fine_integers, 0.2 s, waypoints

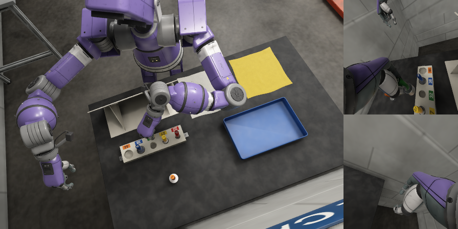R 601 -280 323, 0 0 -100, 100 0 0, 20, tips 15 22 124, 15 72 126, 7 43 74, -10 40 66. L 416 -20 225, 0 0 -100, -80 60 0, 5, tips 15 -34 124, 15 -62 125, 7 -45 63, -10 -43 55. Base. Camera 698 154 1092, -38 -8 -92, 3 99 -10
60059,-28001,32346,-22160,-22260,39,2037,1530,2230,12440,1492,7223,12576,668,4312,7408,-1005,4008,6588,41635,-1981,22524,-14078,28053,-20,456,1534,-3397,12359,1532,-6237,12490,659,-4470,6277,-1011,-4304,5526,0,0,0

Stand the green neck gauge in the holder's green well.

60044,-27962,32355,-22135,-22292,7,2023,1535,2211,12442,1479,7215,12572,666,4317,7423,-1003,4012,6510,42163,-3562,17881,-14619,27771,-160,0,1816,-5875,11307,2022,-3681,11411,652,-4424,6304,-1008,-4265,5561,-19,-19,1
